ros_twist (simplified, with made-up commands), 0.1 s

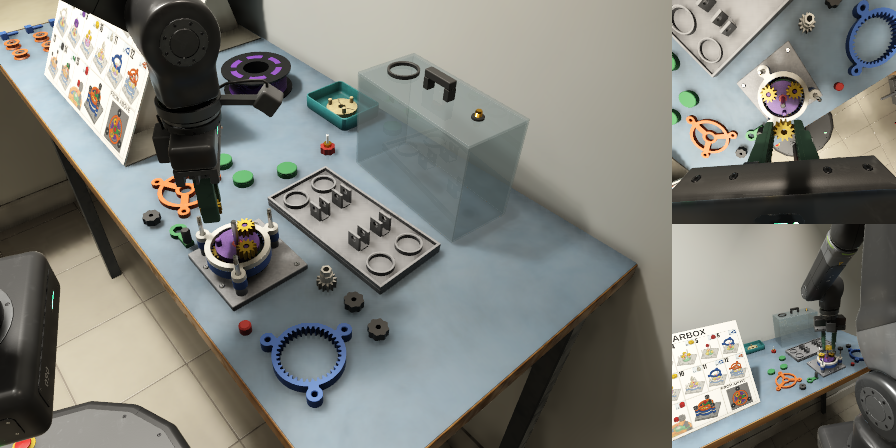R 413 6 119, 0 0 -100, -17 -98 0, 25. Base. Camera 407 -542 567, 22 70 -68, 95 -31 -1

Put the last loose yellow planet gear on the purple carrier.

twist: {linear: {x: 0.002, y: 0.001, z: -0.005}, angular: {x: 0.00, y: 0.00, z: 0.00}}
gripper: {position: 0.000}
cmd_vel: {linear: {x: 0.000, y: 0.000}, angular: {z: 0.00}}
